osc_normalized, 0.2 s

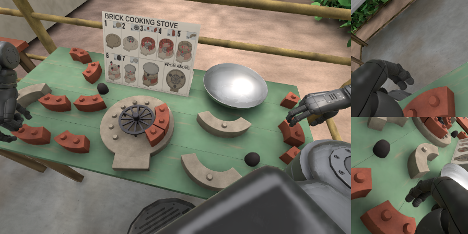R 139 -588 885, 0 0 -100, 51 86 0, 64, tips 15 7 125, 23 86 125, 6 86 125, -10 40 66, -21 39 60. L 563 264 886, 0 0 -100, 79 -61 0, 64, tips 15 -7 124, 24 -86 126, 7 -86 125, -10 -40 66, -22 -39 60. Base. Head -29 52. Camera 89 -39 1341, 49 -30 -82, -48 -88 3

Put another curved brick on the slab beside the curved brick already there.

[0.004, -0.001, -0.046, 0.000, 0.000, 0.000, -0.32, 0.000, 0.000, 0.000, 0.000, 0.000, 0.000, 0.000, 0.000, 0.000, 0.000, 0.000, 0.000, 0.000, 0.000, 0.000, 0.000, 0.000, 0.000, 0.000, 0.000, 0.000, -0.33, 0.000, 0.000, 0.000, 0.000, 0.000, 0.000, 0.000, 0.000, 0.000, 0.000, 0.000, 0.000, 0.000, 0.000, 0.000, 0.000, 0.000, 0.000, 0.000, 0.000]
